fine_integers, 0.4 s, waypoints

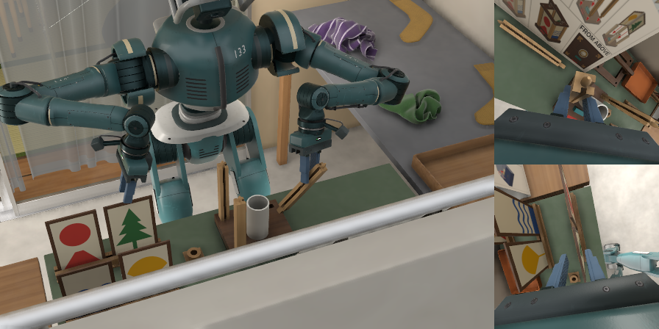R 333 -315 226, 3 -27 -96, -100 0 -3, 32. L 422 134 207, 34 -14 -93, 36 -89 27, 23. Base. Camera 1559 -474 1378, -70 27 -66, 36 93 0
33343,-31503,22648,20820,-20926,3242,3219,42167,13402,20679,28271,5962,4583,2332,0,0,0

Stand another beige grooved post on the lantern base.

33339,-31507,22638,20824,-20931,3231,3219,44725,7995,21891,29219,2165,8386,0,-19,-11,0
